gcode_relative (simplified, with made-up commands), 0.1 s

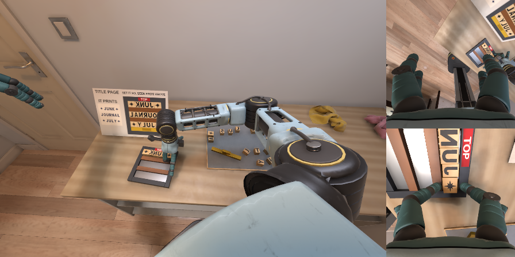R 423 -159 35, 0 0 -100, 70 -72 0, 32, tips 19 -24 131, 19 24 131, -19 94 114, -19 -94 114. L 564 169 381, 0 0 -100, 0 -100 0, 112, tips 19 66 131, 19 -66 131, -19 -66 131, -19 66 131. Base. Head -36 50. Camera 117 -46 600, 52 -38 -77, -59 -81 0

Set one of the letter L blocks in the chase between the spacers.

T1 G91 G1 X-0.1 Y-3.6 Z9.0 A0.0 B0.0 C0.0 S31.7
